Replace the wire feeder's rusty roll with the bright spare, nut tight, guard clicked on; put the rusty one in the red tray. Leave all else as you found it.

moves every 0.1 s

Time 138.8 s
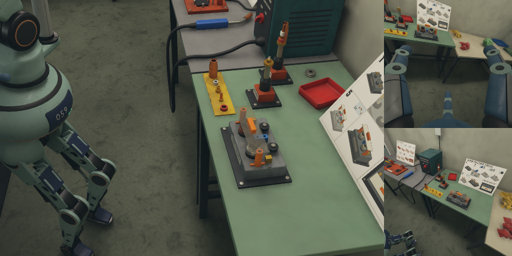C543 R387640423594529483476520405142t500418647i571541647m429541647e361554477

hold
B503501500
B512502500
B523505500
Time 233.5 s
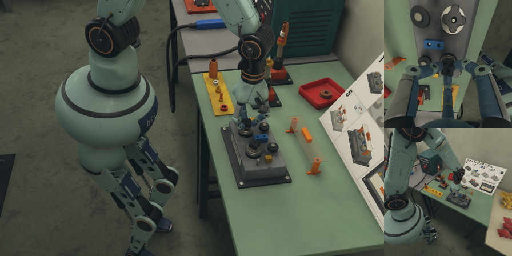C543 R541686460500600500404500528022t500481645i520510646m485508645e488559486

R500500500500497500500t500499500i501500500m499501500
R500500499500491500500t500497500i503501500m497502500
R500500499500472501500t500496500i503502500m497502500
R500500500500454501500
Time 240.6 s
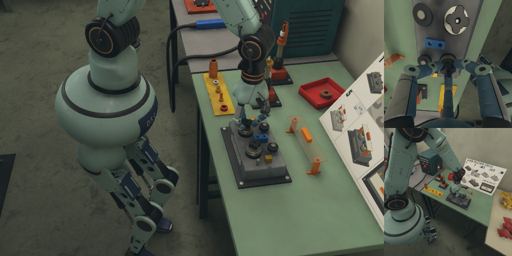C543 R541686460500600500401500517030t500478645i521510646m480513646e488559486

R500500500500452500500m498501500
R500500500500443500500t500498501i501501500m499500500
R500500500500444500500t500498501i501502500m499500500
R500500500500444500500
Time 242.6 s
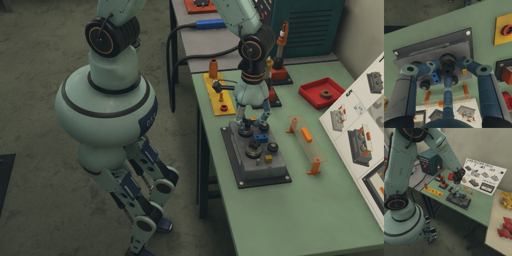C543 R541686459500600500550500587036t500474647i523513647m478513647e488559486

R500500500500442500500
R500500500500442500500
R500500500500443500500
R500500500500443501500
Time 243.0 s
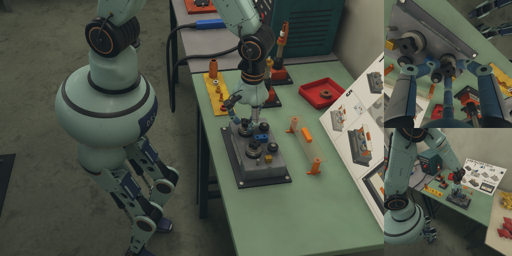C543 R541686459500600500466500594036t500474647i523513647m478513647e488559486

R500500500500446501500
R500500501500466500500
hold
hold
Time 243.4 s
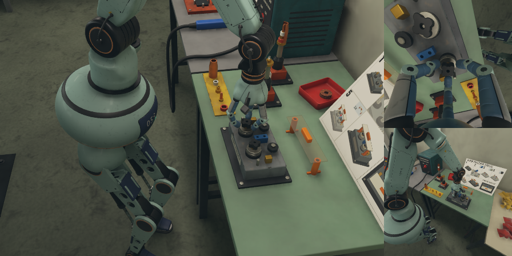C543 R541686460500600500431500572036t500474647i523513647m478513647e488559486

R500500499500500500500
hold
hold
Rt500506500i495497500m504497500
hold
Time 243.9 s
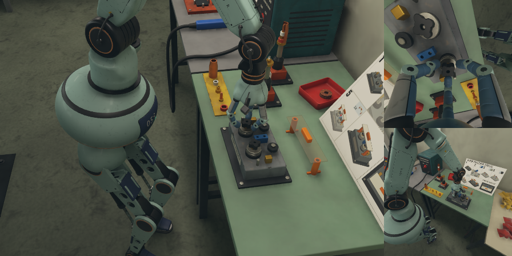C543 R541686459500600500431500572035t500475647i522513647m478513647e488559486

R500500500500501500500t500506500i495497500
Rt500501500m504498500
R500500501500503500500i499499499m504498500
R500500501500509500500t500503499i497498499m501500500
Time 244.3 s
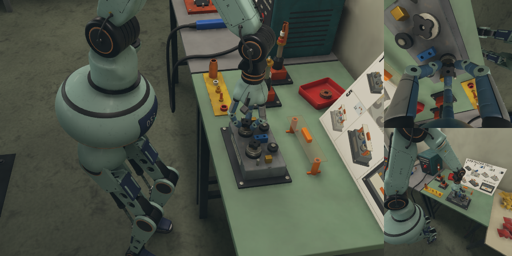C543 R541686459500600500433500574027t500478647i519511648m483510647e488559486

R500500500500528500500t500512495i487493494m510495495
R500500500500547500500t500519491i478488488m518490489
R499500500500556500500t500519491i478487487
R499500501500559500500t500520490i477485486m517489489
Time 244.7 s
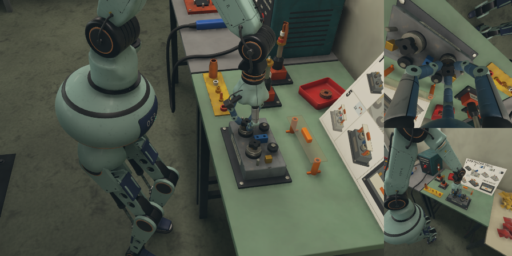C543 R541686459500600500488500599022t500480647i516511646m486508645e488559486

R500500501500558500500t500522489i476484484m520488487
R500500501500559500500t500523488i476483483m521488486
R500499501500558499500
R500499501500559499500
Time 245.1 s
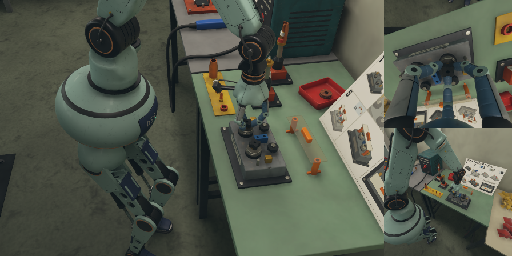C543 R541686459500600500569500573021t500480647i516511646m486508645e488559486

R500499501500559500500
R500499501500559500500
R500499501500559500500i477482484
R500499501500555499500
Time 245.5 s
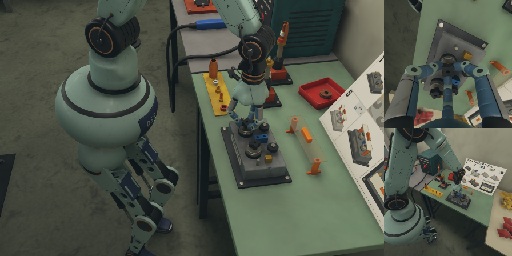C543 R541686459500600500600500491021t500480647i516511646m486508645e488559486

R500499501500546499500
R500499501500536500500i478481483
R500499501500532500500
R500499501500531500500
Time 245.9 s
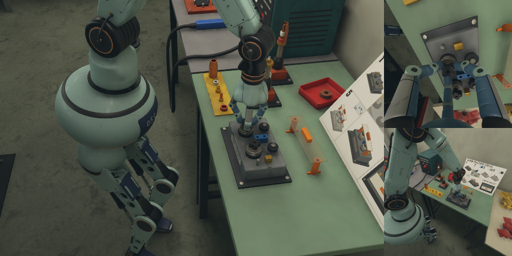C543 R541686459500600500576500436021t500480646i516511646m486508645e488559486

R500499501500530500500
R500499501500530499500i477480483
R501499501500530499500
R501499501500531500500
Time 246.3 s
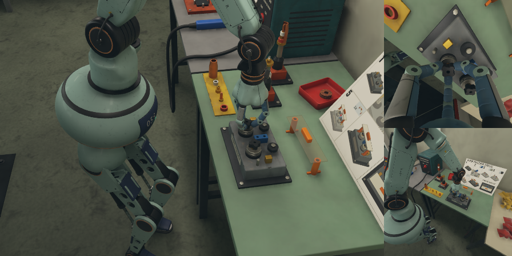C543 R541686459500600500540500408021t500480646i516511646m487509645e488559486

R501499501500531500500
R501499501500531500500
R501499501500530500500
R501499501499530500500
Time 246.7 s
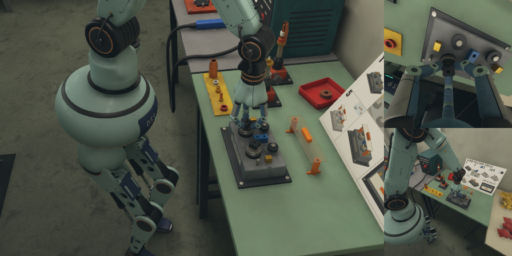C543 R541686459500600500500500400021t500480646i517511646m487509645e488559486

R501499501499531500500i476480483m519486487
R501499500500531499500
R502499500500531499500m516484487
R502499500500529500500
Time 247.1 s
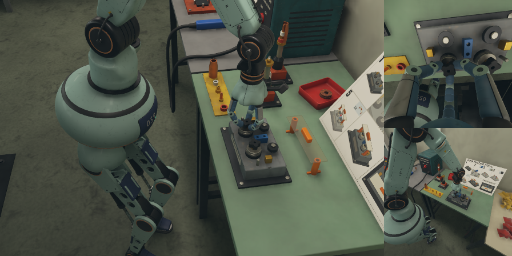C543 R540686460500600500450500413021t500480647i519508647m490511644e488559486

R502499500500522500500i473483482m513481488
R502499499500515500500i472486483m512479488
R502499499499512500500
R501499500499510500500i474490484m512476487
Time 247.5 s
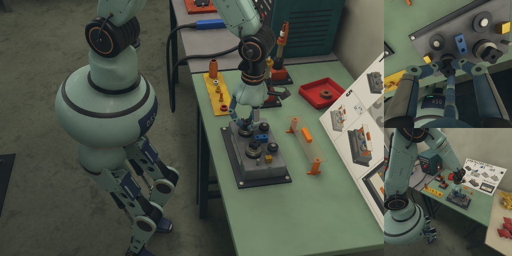C543 R541687459500600500429500430020t500480646i517504646m490514644e488559486

R500499501500510500500t500523487i475491485m512475486
R499499502500512500500i476493486m512473486
R500499502500519500500
R500499502500526500500i478496487m511471485
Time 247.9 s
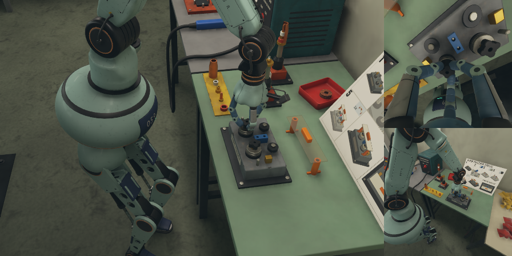C543 R541687459500600500415500447016t500483645i513502644m490514645e489560485

R500499503500529500500i479498489m510470485
R500498503500529499500t501521489i479500489m509469485
R500498503500522499500t501521489i479501490
R501498503500515500500t501521489i479502490
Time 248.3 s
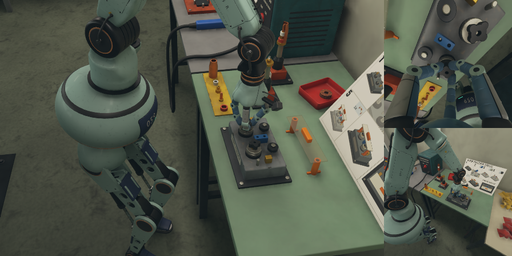C543 R540687459500600500401500483016t500483645i513502644m492515644e488559485

R500500501500498500500t501521488i478503489
hold
Rt501520489i478504489m509468485
hold
hold
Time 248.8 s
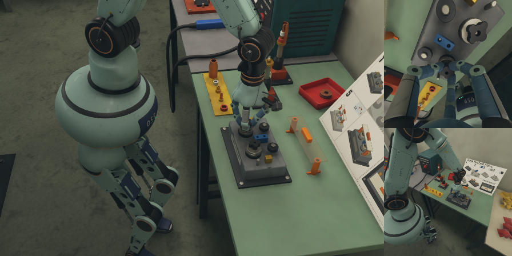C543 R541687458500600500402500481015t500483645i512503644m491514644e488560485

R500500500t501520489i477505489
hold
R500500501
Rt501520489i477506489
Rt501518490i480503490m512472485
Rt500509496i492499497m505486495
R500499502t500499500i501500500m499500500
Rt500497500i502502500m498501500
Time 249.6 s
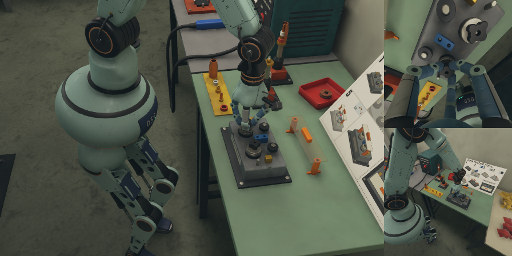C543 R541687459500600500402500481019t500482646i515502645m491516644e488559485

R500500501500500500500t500496500i503503500m496501500
R500492501t500489500i510510501m488503501
R500482501t500488501i512512502m485504502
R506477500498501496500t500493501i511511502m484503502
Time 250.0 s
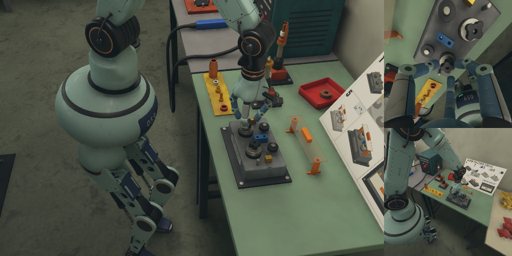C543 R541682459501600500402501481040t500471646i524512646m479519646e486558487

R515477499496501491500i505505501m491497501
R527479498494501486500i501501500m497496500
R539481496492501482500i499500500m500496500
R546490495493500484500
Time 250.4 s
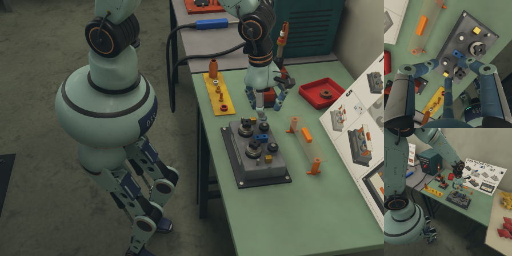C543 R555673457523597490404521481045t500470647i527515646m474516646e481555490

R551501494495500488500
R549509492498501493500
R545513493500501496500
R532511495
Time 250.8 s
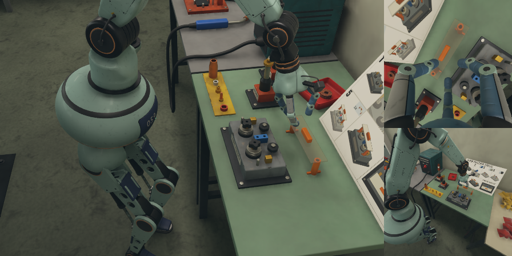C543 R574676455531594488406528482044t500470647i526515646m474515646e492561487

R519507497
R509504499
hold
R500501500500500499500
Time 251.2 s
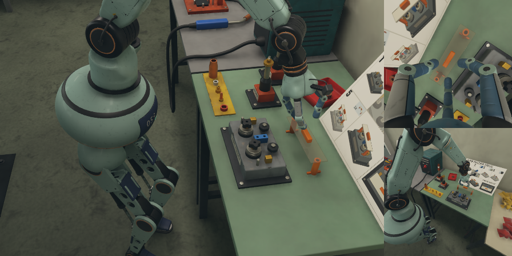C543 R579678454531594488406529482044t500470647i526515646m474515646e496564486

hold
hold
R501503499502500505500t500504500i496498500m503498500
R504508497504500511500
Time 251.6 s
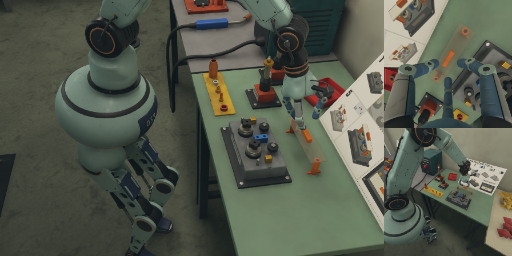C543 R579679454527596490405525482041t500472647i525514646m475515646e497565486

R507513496506500516500t500501500i499500500m501499500
R507517496507500519500t500506498i493496497m507496498
R506520497506500516500t500501500i499499500m501499500
R504521498504500510500t500506498i493496498m506496498
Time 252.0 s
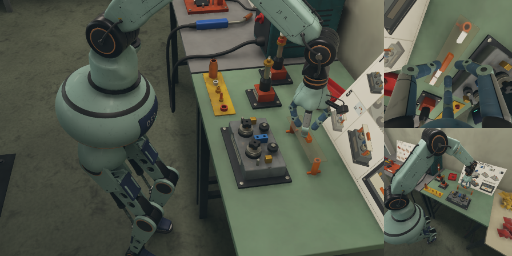C543 R581686453505600498401504483032t500476646i520512645m479512645e509577481

R501517499502500505500t500498501i502501501m498501501
R500512500i502501501
R500506500
Rm499501501
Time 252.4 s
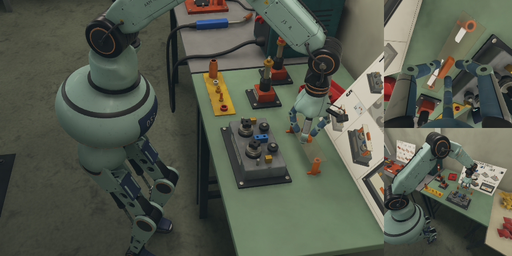C543 R582691453500600500401500483035t500475646i522513646m477513646e513581479

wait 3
Rt500512500i490494500m510494500
hold
Rt500504500i497498500m504498500
Rt500503497i495497496m506497496
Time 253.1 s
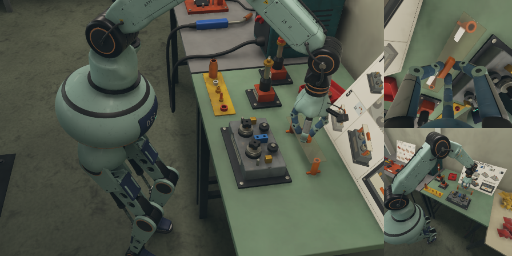C543 R582691453500600500401500483021t500482647i516509647m484509647e513581479

Rt500509494i488493492m512493492
Rt500515492i482489488m518489488
Ri485490491m514490491
Rt500514493i488491492m513490492
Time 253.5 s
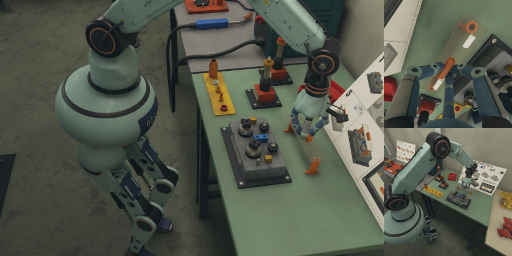C543 R581691453500600500401500483010t500483645i507508642m493508642e513581479

Rm510491493
hold
hold
hold
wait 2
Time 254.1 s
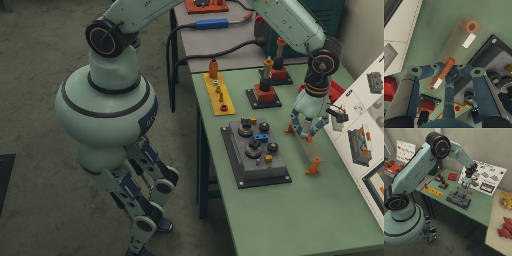C543 R582691453500600500401500483009t500483645i507508642m493508642e513581479

R500495500
R500485500
R496476500
R490472500
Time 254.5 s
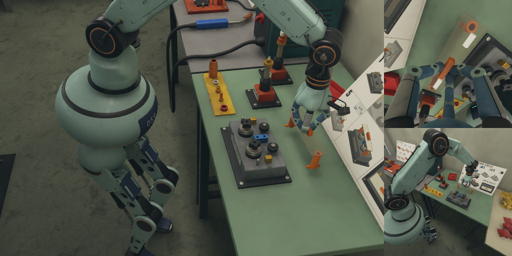C543 R580684453501600499401500483009t500483645i507508642m493508642e511578480

R483473499
R474476498501501501500
R469480497
R467483496
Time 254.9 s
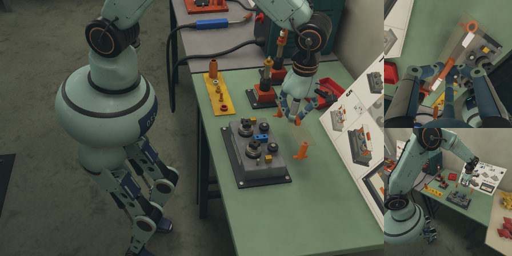C543 R569674451500600500401500484009t500483645i507508642m493508642e501569482

R468486497
R471487498
R473489498
R473490498500501500500
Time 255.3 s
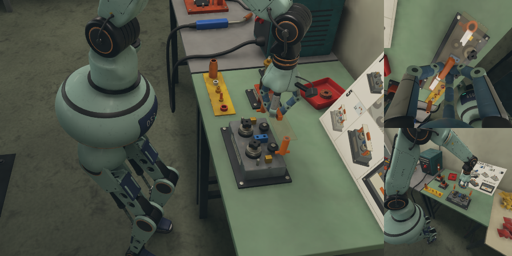C543 R556669450500600500401500484009t500483645i507508642m493508642e491561484

R472492498
R472493498
R474499498500500501500
R478507498
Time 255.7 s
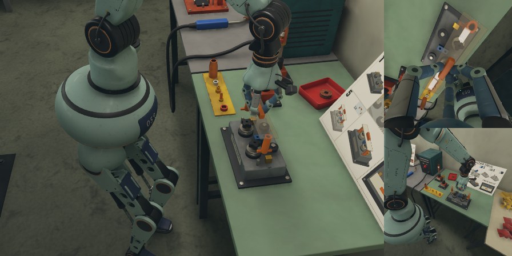C543 R544667449501600500401501485009t500483645i507508642m493508642e482556486

R484512498
R492512499
R497508500
hold
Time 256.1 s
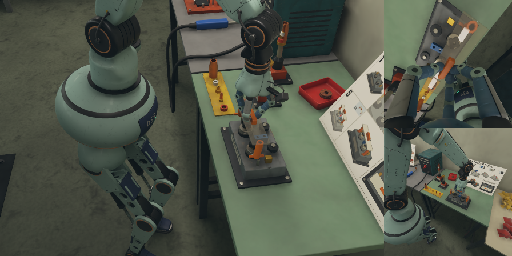C543 R541671449500600500401500485009t500483645i507508642m493508642e482556486

R500500500
hold
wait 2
R500501500500500498500
R501504499501501493500
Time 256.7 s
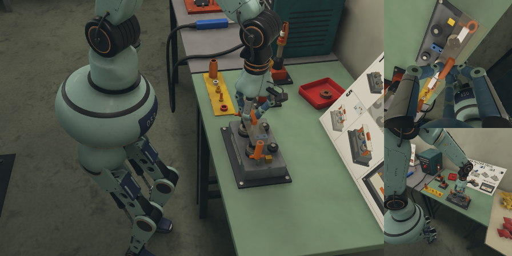C543 R541672449503600500401503485009t500483645i507508642m493508642e481556486

R500505499501501492500
R499504500
R500504500
R501505500m509490493
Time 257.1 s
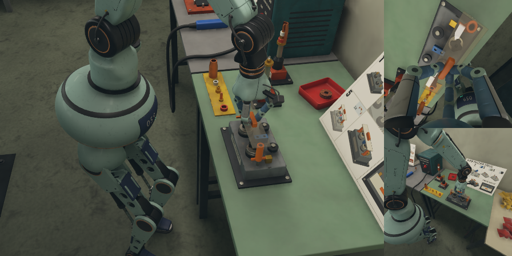C543 R541674449508600501401508486009t500483645i507508642m493508642e480556486

R500505500
R500505500
R500505500
R500505500
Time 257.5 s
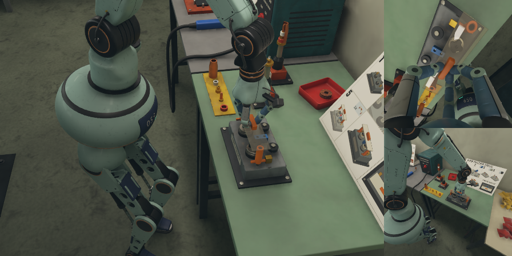C543 R541676449508600501401508486009t500483645i507508642m493508642e482556485

R500505500
R500505500
R500504500
R500504500
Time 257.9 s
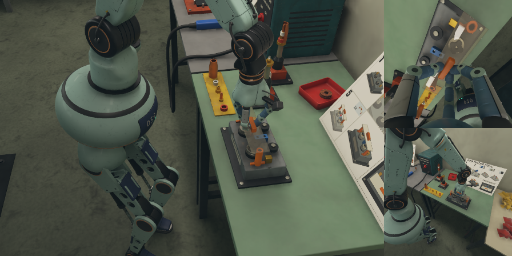C543 R541678449508600501401508486009t500483645i507508642m493508642e483557484

R500505500
R500505500
R500505500
R500507500
